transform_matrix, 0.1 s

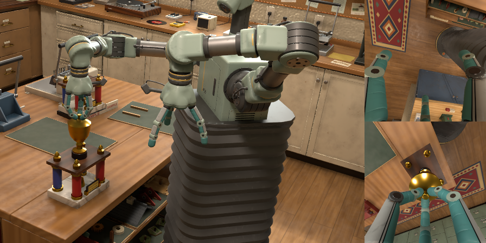R 544 -83 315, 0 0 -100, 22 97 0, 10, tips 0 -12 146, 12 7 146, -11 6 146. L 327 365 455, 0 0 -100, 0 -100 0, 142, tips 0 82 147, 71 -41 147, -71 -41 147. Base. Camera 664 1471 1019, -28 -87 -41, -96 27 9
right matrix: -0.974 0.225 0.003 0.544 0.225 0.974 0.002 -0.083 -0.002 0.003 -1.000 0.315; gripper: 0.010; thumb: 0.000 -0.012 0.146; index: 0.012 0.007 0.146; middle: -0.011 0.006 0.146
left matrix: 1.000 0.001 -0.002 0.327 0.001 -1.000 -0.002 0.365 -0.002 0.002 -1.000 0.455; gripper: 0.142; thumb: 0.000 0.082 0.147; index: 0.071 -0.041 0.147; middle: -0.071 -0.041 0.147
base: 0.000 0.000 0.000

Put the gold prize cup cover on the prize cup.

right matrix: -0.974 0.225 0.003 0.544 0.225 0.974 0.002 -0.083 -0.002 0.003 -1.000 0.313; gripper: 0.012; thumb: 0.000 -0.014 0.146; index: 0.014 0.007 0.146; middle: -0.013 0.007 0.146
left matrix: 1.000 0.000 -0.003 0.327 0.000 -1.000 -0.001 0.365 -0.003 0.001 -1.000 0.455
